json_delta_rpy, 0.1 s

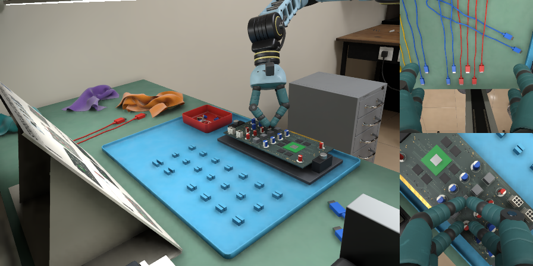R 373 -341 62, 28 31 -91, 74 -67 0, 0, tips 19 -8 130, 19 7 131, -19 10 131, -19 -11 131. L 489 103 266, 0 0 -100, 0 -100 0, 112, tips 19 66 131, 19 -66 131, -19 -66 131, -19 66 131. Base. Camera 890 139 381, -50 -75 -43, -81 58 -9

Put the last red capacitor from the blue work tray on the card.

{"right": {"position": {"x": 0.1, "y": -0.1, "z": -1.0}}}
